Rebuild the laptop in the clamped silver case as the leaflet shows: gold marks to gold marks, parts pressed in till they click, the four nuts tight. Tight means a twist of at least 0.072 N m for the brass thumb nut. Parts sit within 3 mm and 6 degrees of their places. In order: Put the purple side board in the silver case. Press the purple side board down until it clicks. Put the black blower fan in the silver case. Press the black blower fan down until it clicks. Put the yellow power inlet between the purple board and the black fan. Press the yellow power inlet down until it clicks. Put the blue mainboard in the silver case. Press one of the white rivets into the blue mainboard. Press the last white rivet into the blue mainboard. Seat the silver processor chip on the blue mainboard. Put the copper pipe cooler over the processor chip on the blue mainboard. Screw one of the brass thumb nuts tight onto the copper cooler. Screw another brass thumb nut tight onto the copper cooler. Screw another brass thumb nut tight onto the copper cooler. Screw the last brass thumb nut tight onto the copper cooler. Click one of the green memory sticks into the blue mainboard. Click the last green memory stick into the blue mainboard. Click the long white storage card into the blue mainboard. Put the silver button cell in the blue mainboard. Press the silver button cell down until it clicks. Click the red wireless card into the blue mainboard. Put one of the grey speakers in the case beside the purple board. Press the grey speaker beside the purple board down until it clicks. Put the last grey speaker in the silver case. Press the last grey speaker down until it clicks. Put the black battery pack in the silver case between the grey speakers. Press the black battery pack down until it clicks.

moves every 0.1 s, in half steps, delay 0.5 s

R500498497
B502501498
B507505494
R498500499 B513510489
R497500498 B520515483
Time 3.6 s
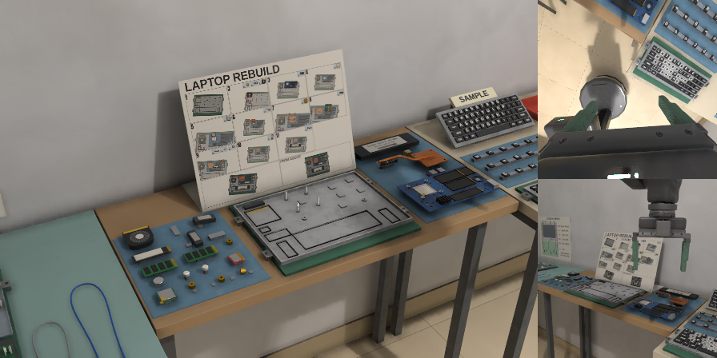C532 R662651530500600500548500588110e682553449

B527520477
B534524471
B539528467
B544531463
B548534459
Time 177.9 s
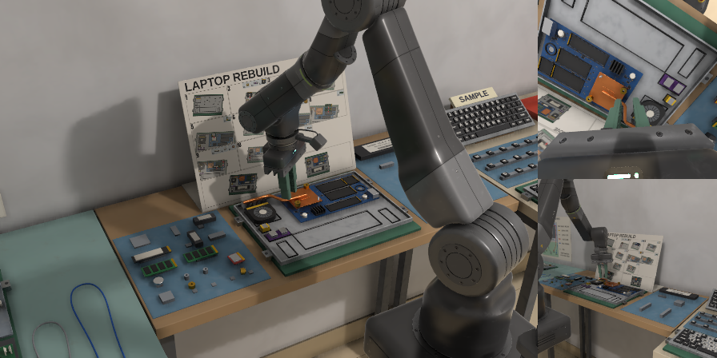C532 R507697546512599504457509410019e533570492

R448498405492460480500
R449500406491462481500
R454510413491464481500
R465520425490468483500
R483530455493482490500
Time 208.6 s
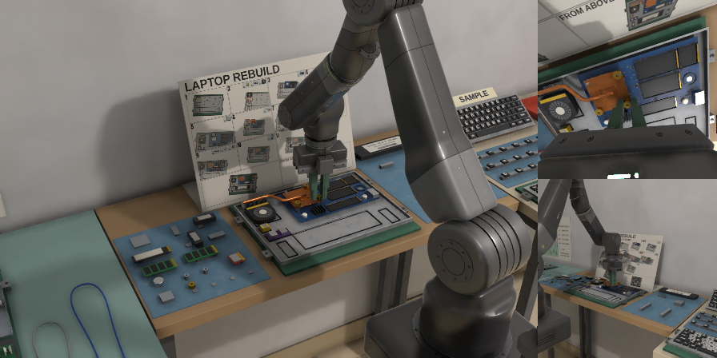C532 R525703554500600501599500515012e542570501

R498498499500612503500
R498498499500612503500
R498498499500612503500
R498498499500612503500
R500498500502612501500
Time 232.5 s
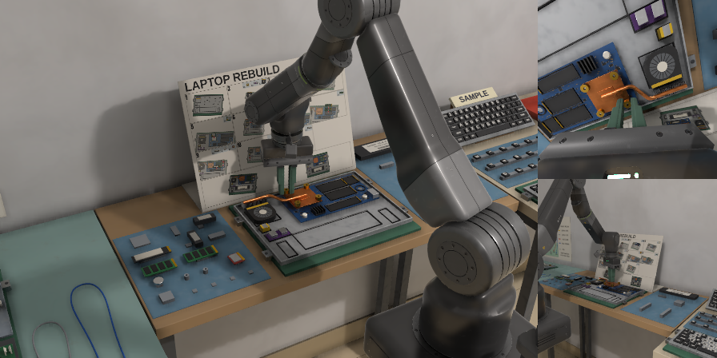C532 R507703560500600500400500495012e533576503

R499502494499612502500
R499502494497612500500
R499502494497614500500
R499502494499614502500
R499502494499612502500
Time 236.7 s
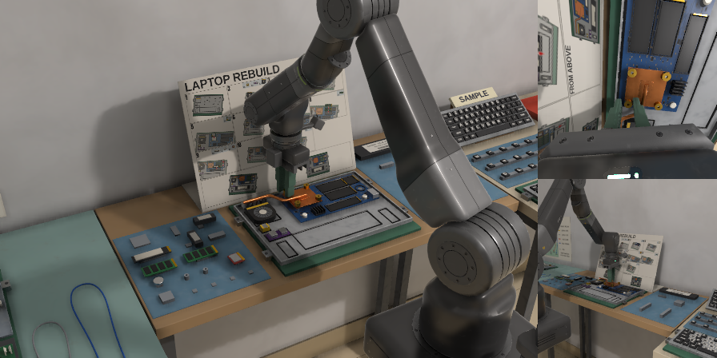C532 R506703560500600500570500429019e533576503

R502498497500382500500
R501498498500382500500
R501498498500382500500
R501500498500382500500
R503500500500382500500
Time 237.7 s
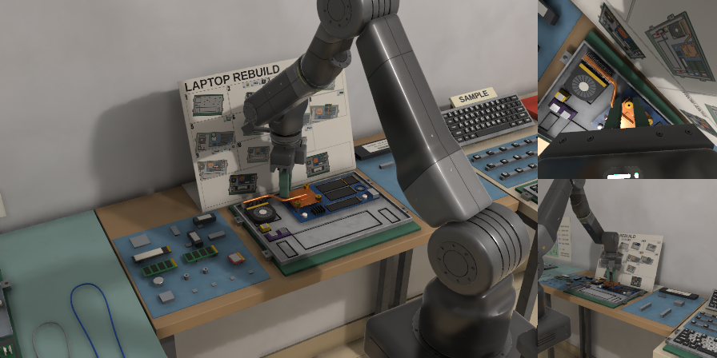C532 R506703560500600500524500597019e533576503

R503498500499382502500
R502498501499382502500
R502500501502388501481
R500498500502418501500
R501498498500460500500
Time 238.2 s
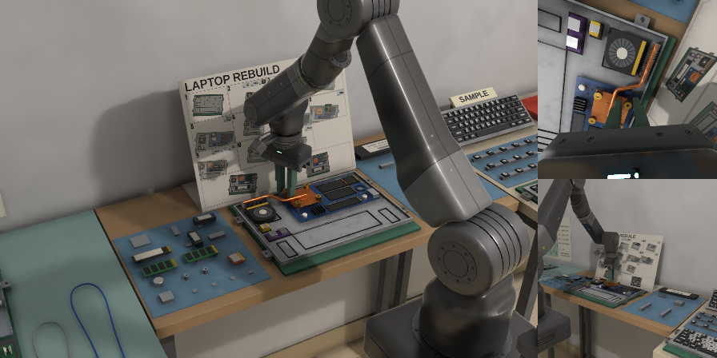C532 R507703560501600500417501556019e533576503

R501498498500526500500
R501500498500582500500
R502500497500608500500
R502500497500612500500
R502500497500612500500
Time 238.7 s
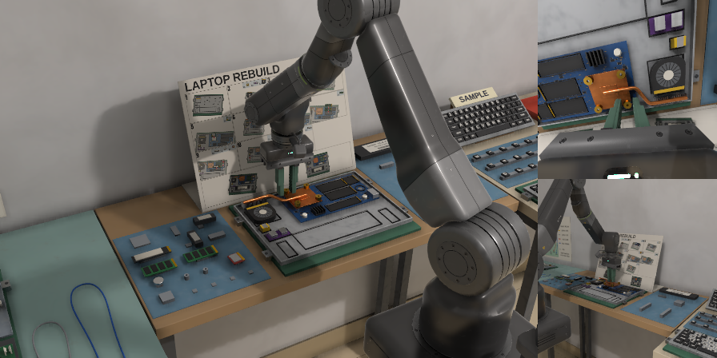C532 R507703560500600500408500460019e533576503

R501500496500612500500
R501500496500612500500
R501500496500612500500
R501500496499612502500
R499500494499612502500
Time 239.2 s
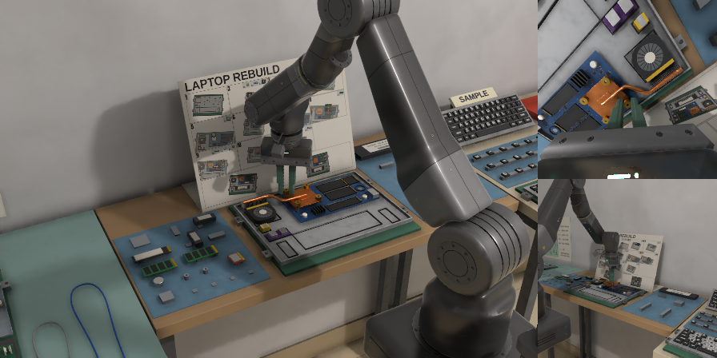C532 R507703560500600500401500515012e533576503

R499500494500612500500
R499500494498612499500
R499500494497612500500
R499500494499612502500
R498500496499612502500
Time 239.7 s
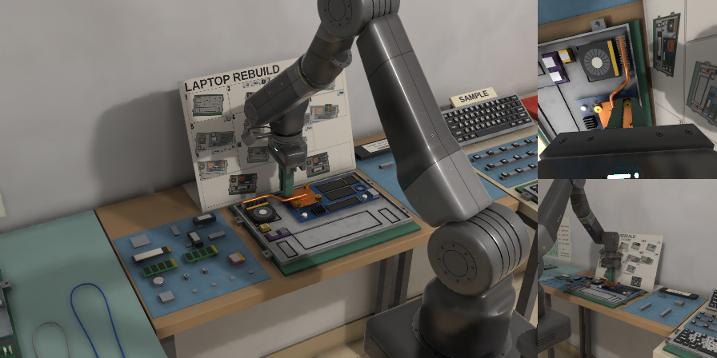C532 R507703560500600500475500597012e533576503

R498500496499612502500
R498500496499612502500
R498500496499610502500
R497500498499610502500
R497500498500612500500
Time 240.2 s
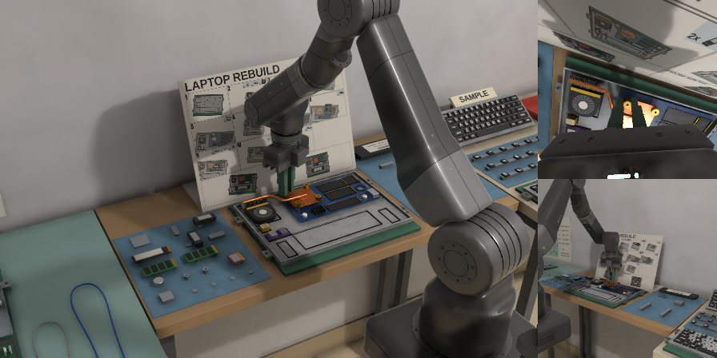C532 R507703560500600500572500569012e533576503

R498500499500612500500
R498500499500612503500
R498500499500612503500
R500500500500612500500
R500500500500612500500
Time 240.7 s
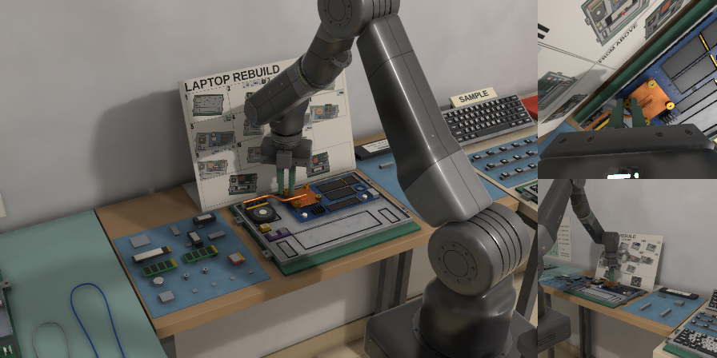C532 R507703560500600500596500472012e533576503

R500500500500612500500
R501500498502612501500
R501500498502604501500
R501500498500564500500
R501500498500524500500
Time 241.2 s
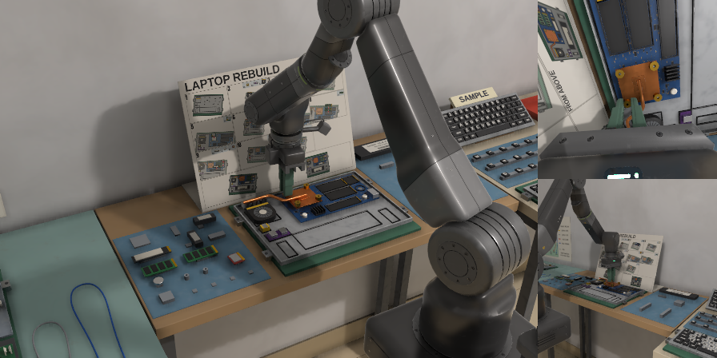C532 R507703560500600500523500403012e533576503

R501500498500504500500
hold
R501500498500500500510
R501500498500500500507
hold
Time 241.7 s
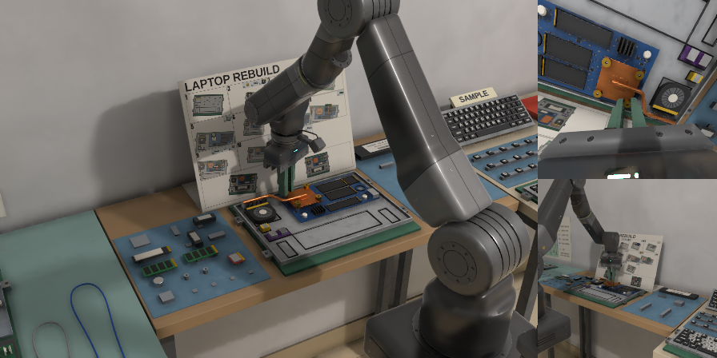C532 R507703560500600500438500422012e533576503

hold
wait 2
R501498498500492500500
R501498498500450500500
R500498500500406500500
R500498500500386500500
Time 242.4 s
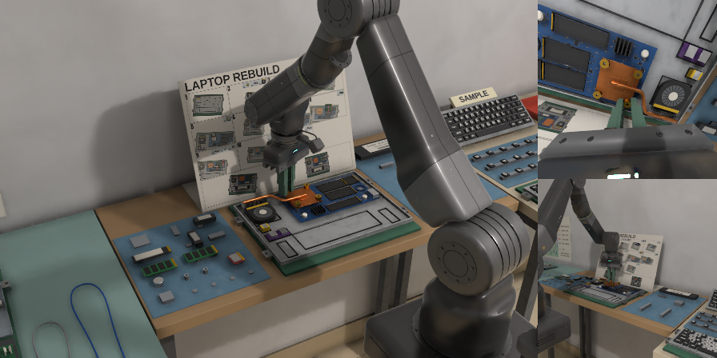C532 R507703560500600500436500423017e533576503

R500498500500382500500
R500498497500382500500
R500498497500382500500
R501498498500382500500
R501498498499382502500
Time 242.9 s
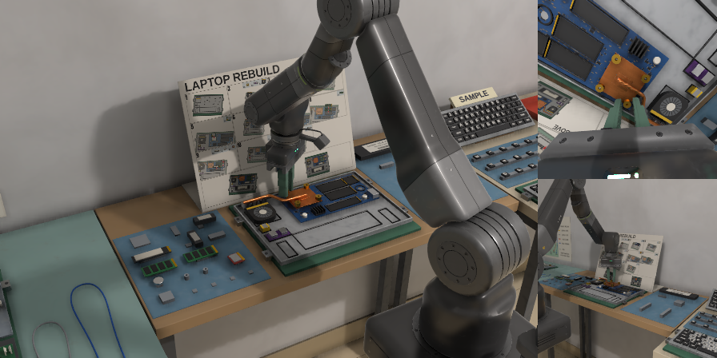C532 R507703560500600500468500405019e533576503

R501500498499382502500
R501500498500382500500
R502498497500382500500
R501498496500382500500
R502498497500382500500
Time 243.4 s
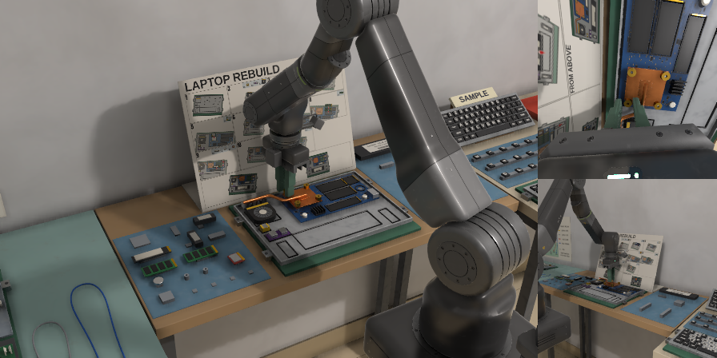C532 R506703560500600500570500429019e533576503

R501498498500382500500
R501498498502382501500
R501500498502382501500
R504500498500382500500
R503498500500382500500
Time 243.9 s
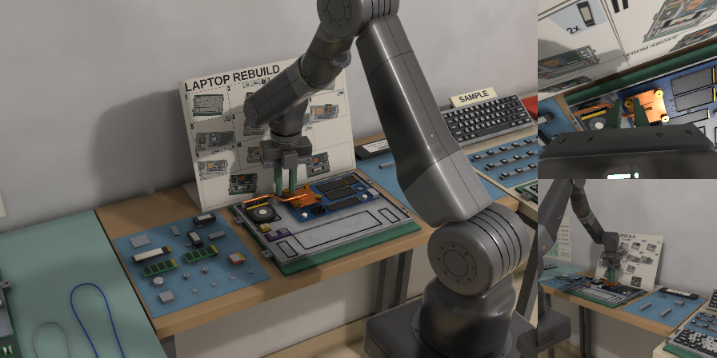C532 R506703560500600500598500521019e533576503

R503498500500382500500
R504498498500382500500
R503500500500382500500
R502500501500382500500
R503498500502382501500
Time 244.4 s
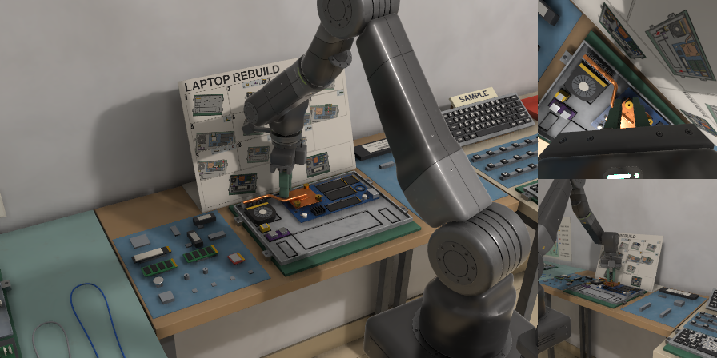C532 R506703560500600500513500599019e533576503

R503498500502382501500
R502498501500382500500
R500500500500388500481
R500498500500418500500
R501498498500460500500
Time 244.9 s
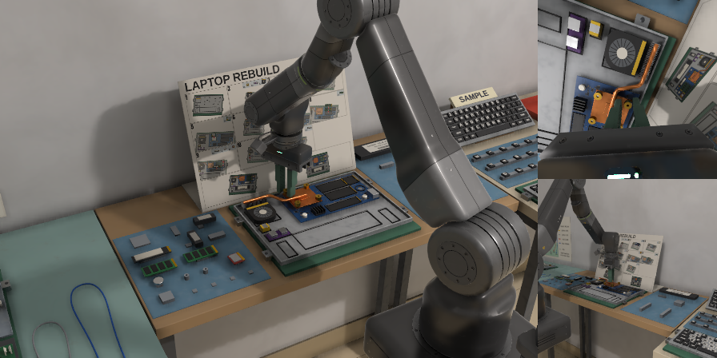C532 R507703560500600499417501556019e533576503

R501498498500526500500
R501498498500582500500
R502498497500608500500
R502498497502612501500
R502498497500612500500
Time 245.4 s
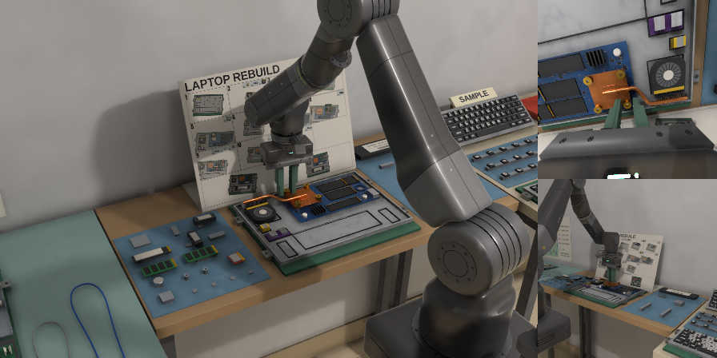C532 R507703560500600500408500460019e533576503

R501498496500612500500
R501498496500612500500
R501498496500612500500
R501498496499612502500
R499498494499612502500
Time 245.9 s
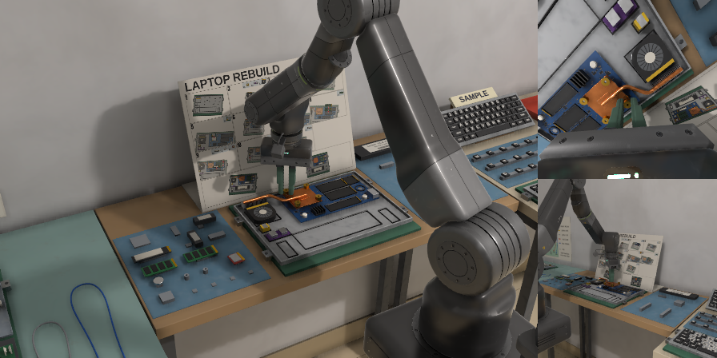C532 R507703560500600500403500526012e533576503

R499498494497612500500
R499498494497612500500
R499498494500612500500
R499498494500612500500
R498498496499612502500
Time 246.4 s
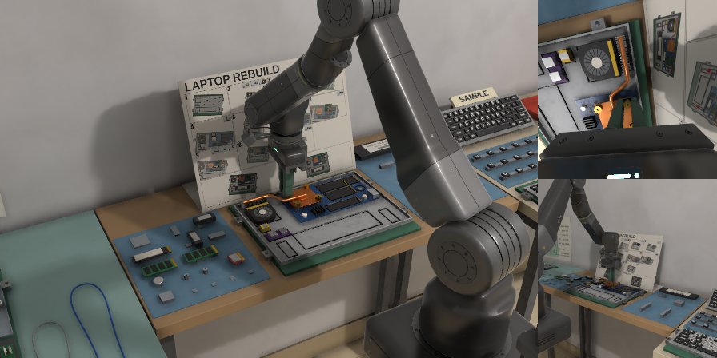C532 R507703560500600501475499597012e533576503

R498500496499612502500
R498498496499612502500
R498498496499610502500
R497500498499610502500
R497500498499612502500
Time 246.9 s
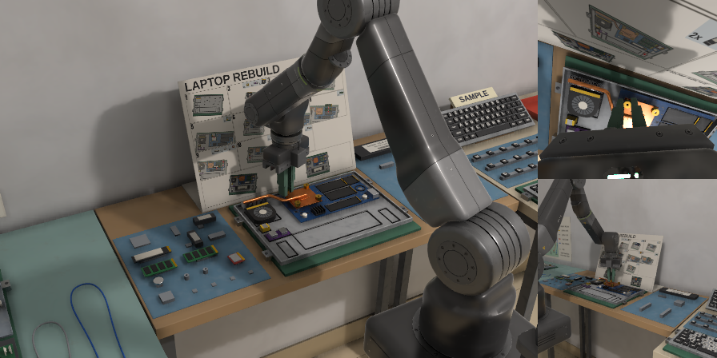C532 R507703560500600501572499569012e533576503

R497500498499612502500
R497498498499612502500
R498500499502612501500
R498500499502612501500
R498500499502612501500
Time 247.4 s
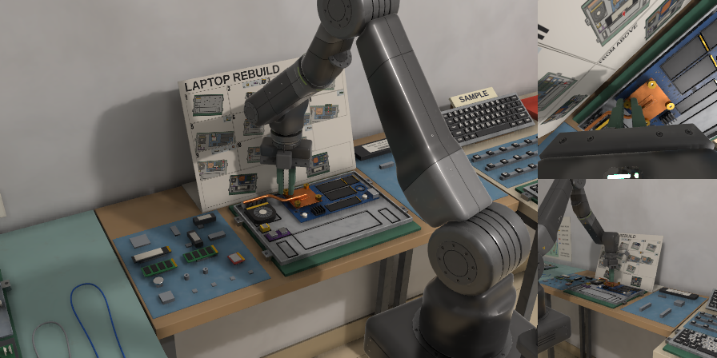C532 R507703560500600500596500472012e533576503

R498498499499612502500
R498498499499612502500
R500498500502604501500
R500498500502564501500
R500498500500524500500
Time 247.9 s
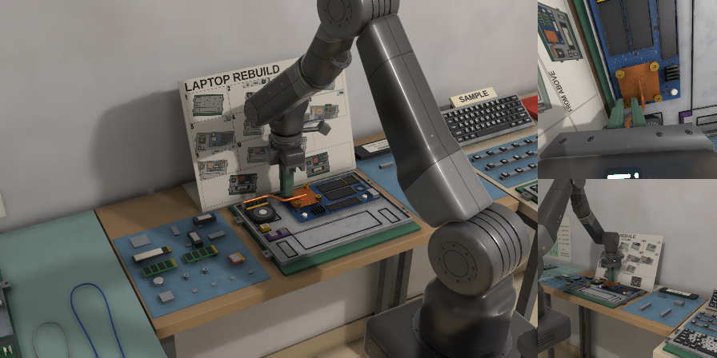C532 R507703560500600500523500403012e533576503

R500498500500504500500
hold
R500498500502498501510
R500498500502498501507
hold
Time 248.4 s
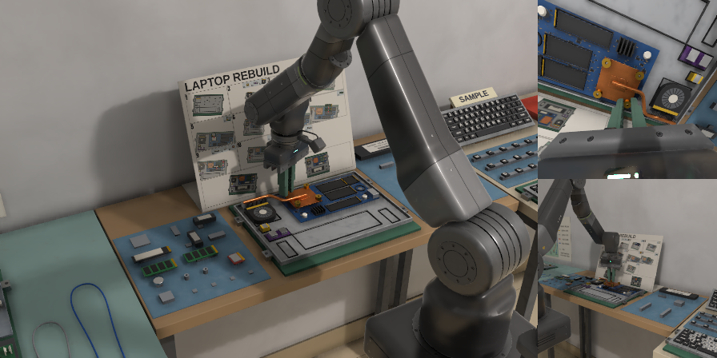C532 R507703560500600500437500422012e533576503

R500498500500500500500
hold
hold
R502500497500492500500
R501500498500450500500
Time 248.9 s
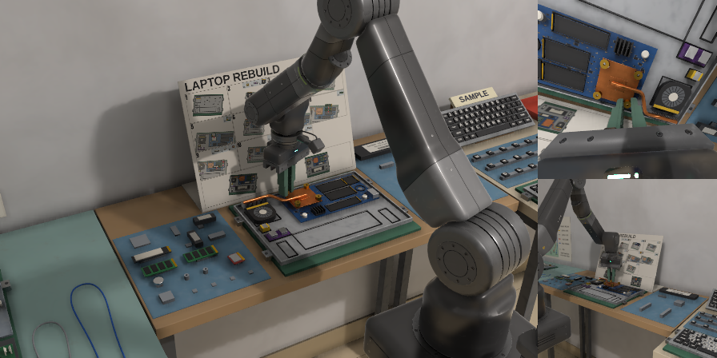C532 R507703560500600500436500423012e533576503

R500498500500406500500
R500498500502386501500
R500498497502382501500
R500498497500382500500
R501498498500382500500
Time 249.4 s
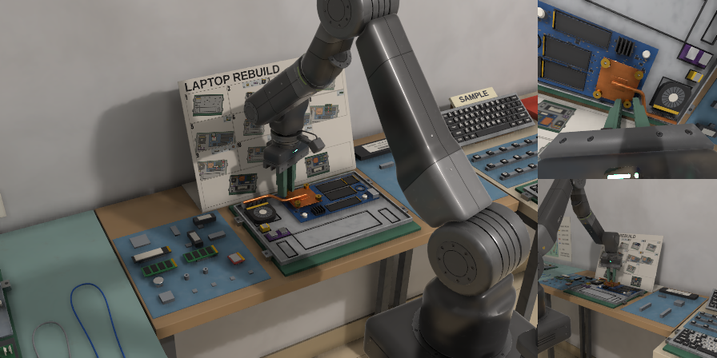C532 R507703560500600500442500419019e533576503

R501500498500382500500
R501500498500382500500
R500498497500382500500
R500498497500382500500
R502498497500382500500
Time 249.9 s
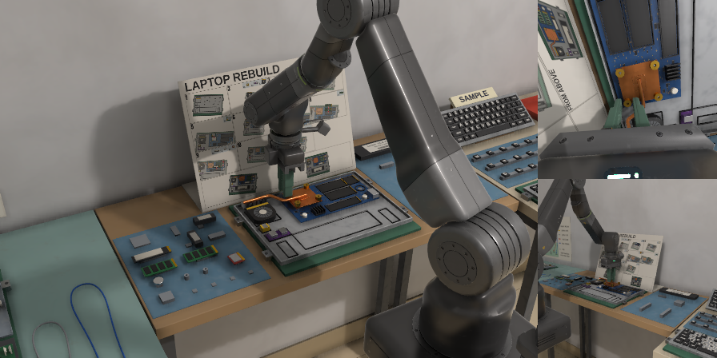C532 R506703560500600500543500410019e533576503

R502500497500382500500
R502498497500382500500
R501498498500382500500
R501498498500382500500
R501500498500382500500
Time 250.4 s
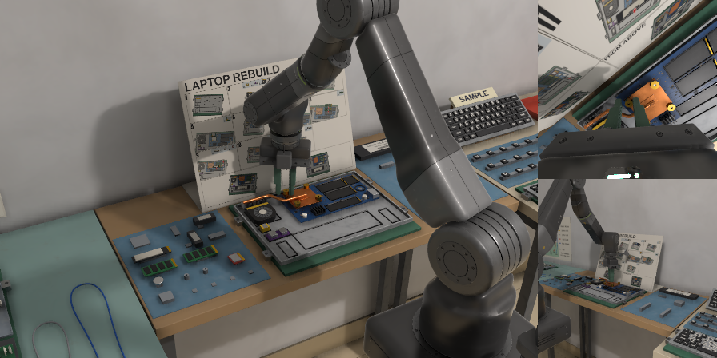C532 R506703560500600500599500488019e533576503

R503500500500382500500
R503498500502382501500
R504498498502382501500
R504498498500382500500
R503498500500382500500
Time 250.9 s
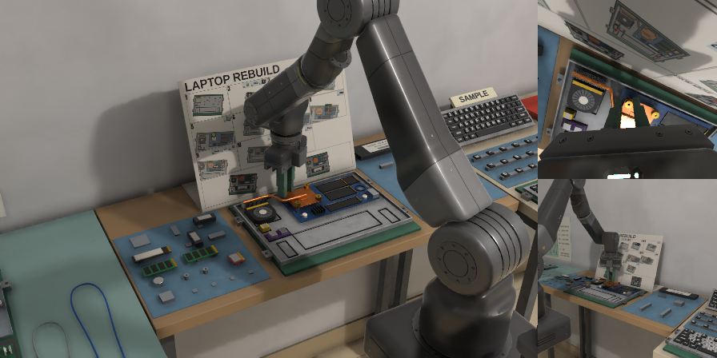C532 R506703560500600500555500584019e533576503

R502498501500382500500
R503500500500382500500
R503500500502382501500
R502498501502382501500
R500498500500388500481
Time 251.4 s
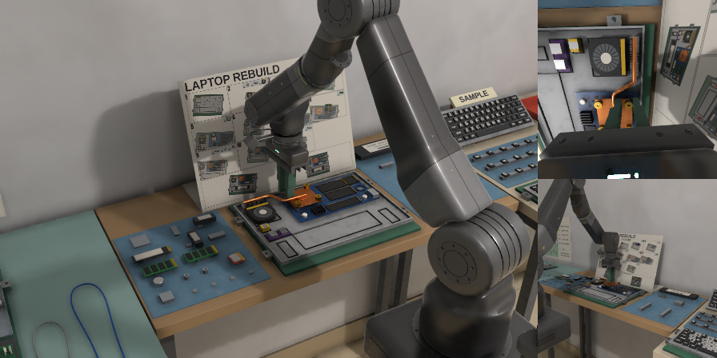C532 R507703560500600500440500580019e533576503

R500498500500418500500
R501498498500460500500
R501498498500526500500
R502498497500582500500
R502498497500608500500
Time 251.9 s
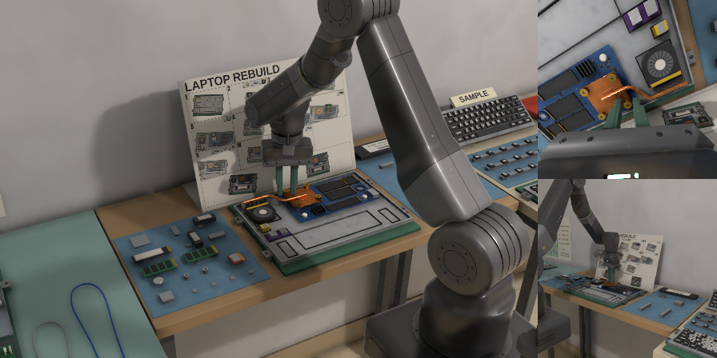C532 R507703560500600500402500482019e533576503

R502498497500612500500
R501498496500614500500
R501498496500614500500
R501498496500612500500
R501498496500612500500
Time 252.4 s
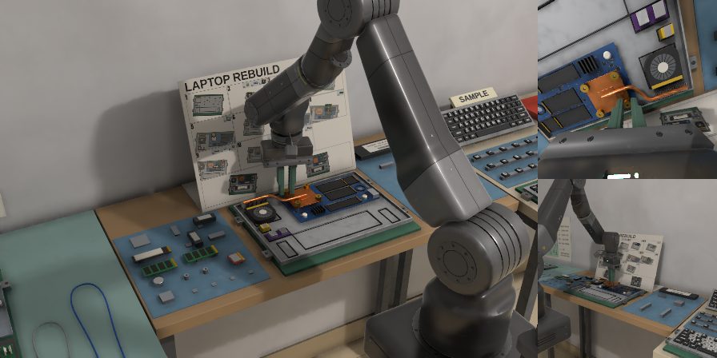C532 R507703560500600500400500494012e533576503

R501498496500612500500
R499498494499612502500
R499498494499612502500
R499498494499612502500
R499498494497612500500
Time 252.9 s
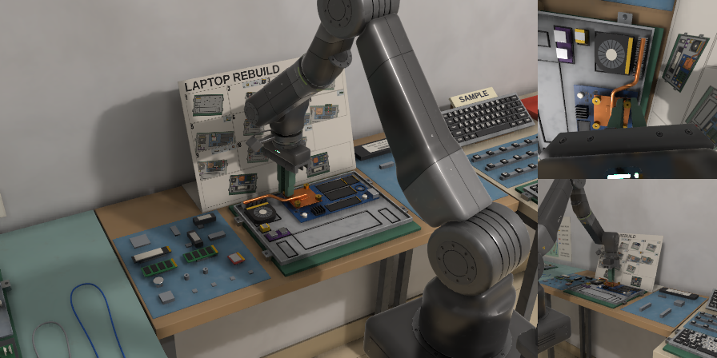C532 R507703560500600500446500584012e533576503

R498498496497614500500
R498498496499614502500
R498500496499612502500
R498500496499612502500
R497498498500612500500
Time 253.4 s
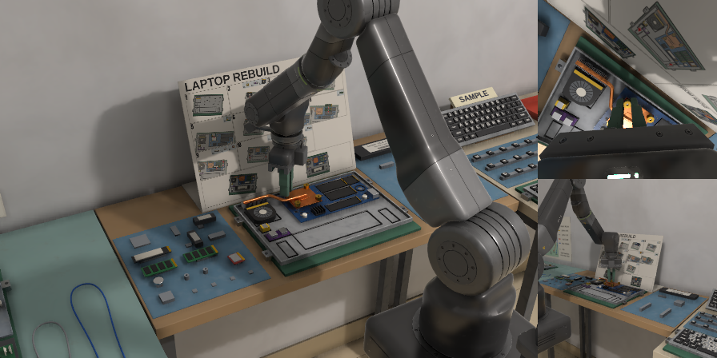C532 R507703560500600501546499589012e533576503

R497500498500612500500
R497500498499612502500
R497500498500614503500
R498500499502614501500
R498500499500612500500
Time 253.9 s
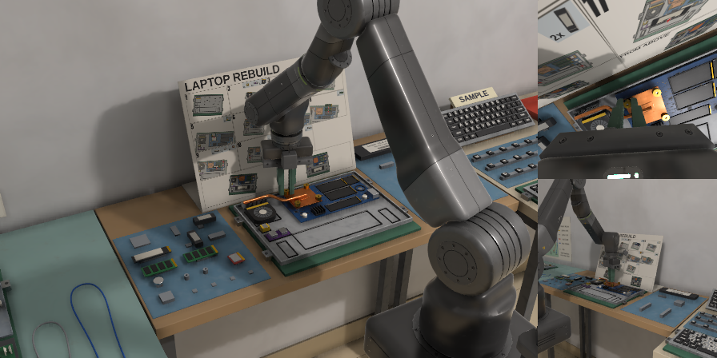C532 R507703560500600500600500504012e533576503

R498500499499612502500
R498500499500612503500
R498498499502612501500
R500498500500614500500
R501498498500606500500
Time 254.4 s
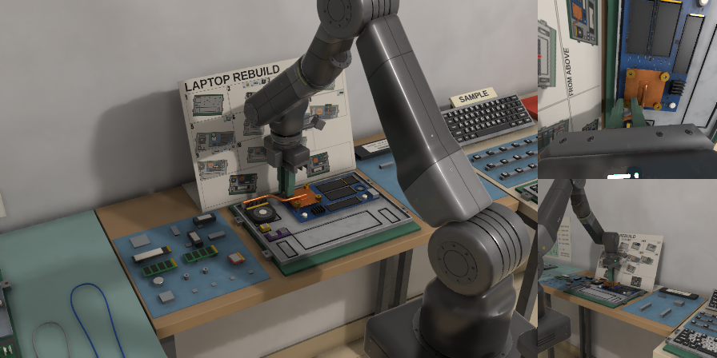C532 R507703560501600500552500415012e533576503

R501498498502566501500
hold
hold
R500498500500500500500
hold
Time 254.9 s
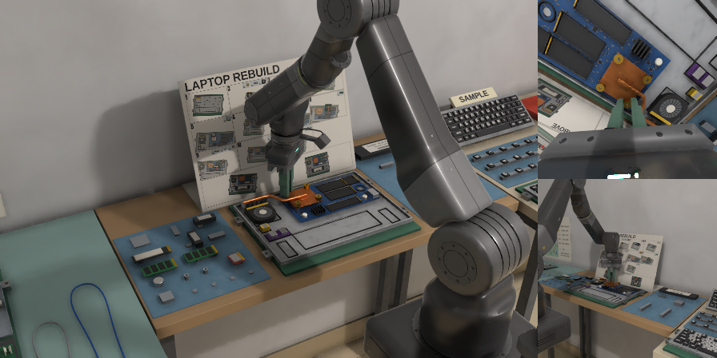C532 R507703560500600500452500412012e533576503

R500498500500500500510
R500498500500500500507
hold
R501500498
R502500497500492500500
R501498498500450500500
R500498500500406500500
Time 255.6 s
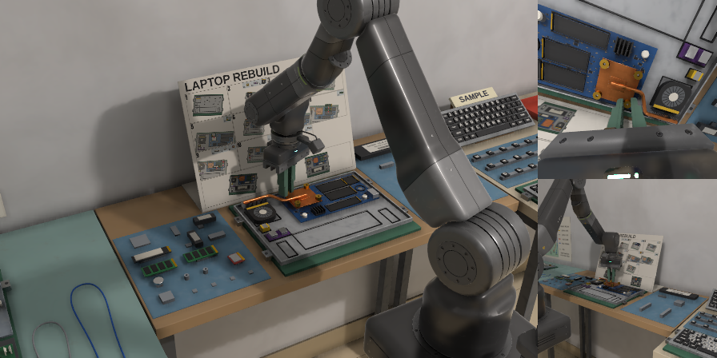C532 R507703560500600500436500423012e533576503

R500498500500386500500
R500498497500382500500
R500498497500382500500
R501500498500382500500
R501500498499382502500
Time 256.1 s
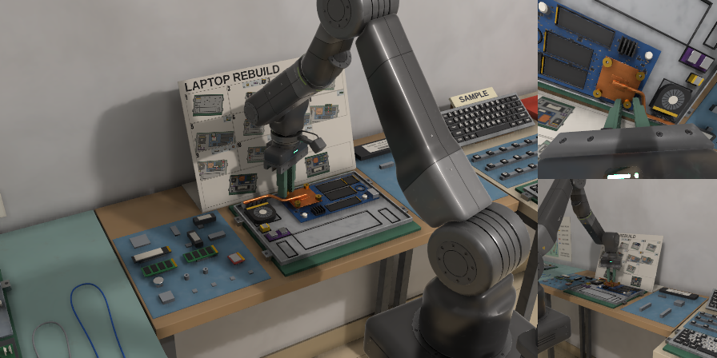C532 R507703560500600500442500419019e533576503

R501498498499380502500
R501498498500380500500
R500498497500382500500
R501498496500382500500
R502498497500382500500
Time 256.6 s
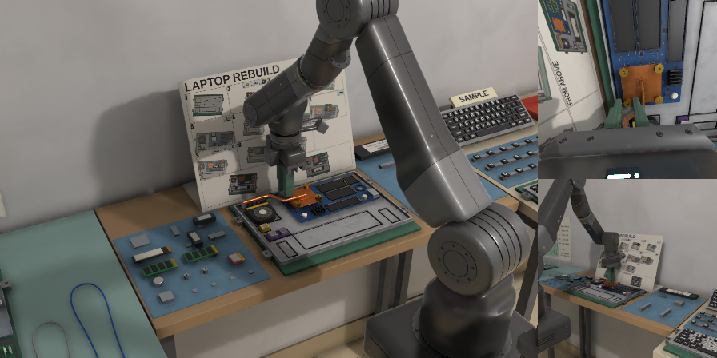C532 R506703560500600500553500415019e533576503

R501498498500382500500
R501500498500382500500
R501500498502382501500
R502500497500382500500
R504498498500382500500
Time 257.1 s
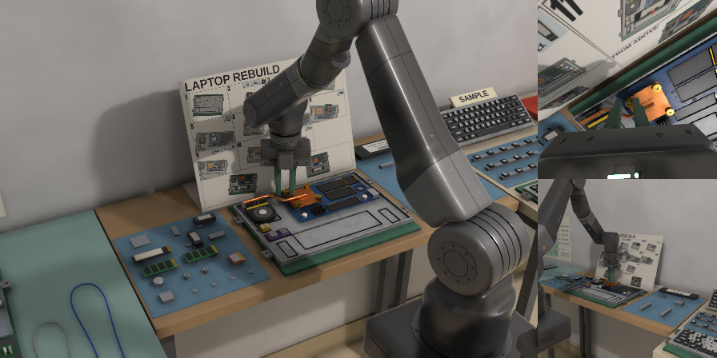C532 R506703560500600500599500511019e533576503

R503498500500382500500
R503498500500382500500
R504498498500380500500
R503498500500380500500
R502500501500382500500
